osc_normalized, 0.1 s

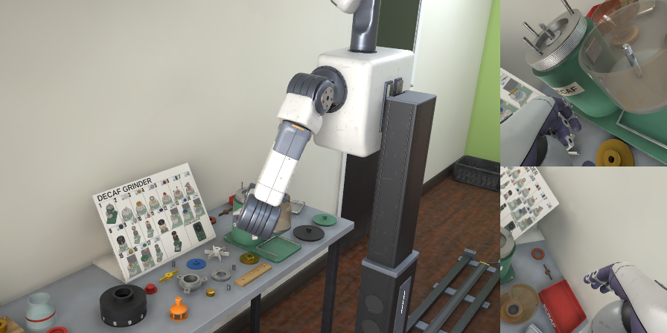R 450 -300 396, 0 0 -100, 87 50 0, 96, tips 15 -12 123, 21 106 124, 4 106 125, -13 107 122, -28 104 102. L 359 91 94, -1 0 -100, -85 53 1, 25, tips 17 -19 106, 17 -75 108, 6 -44 74, -10 -40 66, -21 -39 59. Base. Camera -642 1353 961, 58 -73 -36, -77 -63 3

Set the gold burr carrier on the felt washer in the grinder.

[0.000, 0.000, 0.000, 0.000, 0.000, 0.000, -1.00, 0.000, 0.000, 0.000, 0.000, 0.000, 0.000, 0.000, 0.000, 0.000, 0.000, 0.000, 0.000, 0.000, 0.000, 0.000, -0.004, 0.004, -0.100, -0.002, 0.002, -0.005, 0.47, 0.000, 0.000, 0.000, 0.000, 0.000, 0.000, 0.000, 0.000, 0.000, 0.000, 0.000, 0.000, 0.000, 0.000, 0.000, 0.000, 0.000, 0.000]
